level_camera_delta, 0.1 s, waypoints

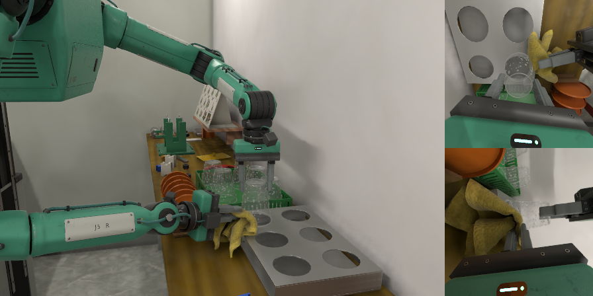R 35 366 826, 82 17 55, 14 -98 10, 8. L 87 310 866, 1 100 0, -100 1 -7, 59. Base. Camera 452, 0 23 97, 100 0 0

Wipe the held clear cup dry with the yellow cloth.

R500500500500500499498 L500501500500500500498 B500500500
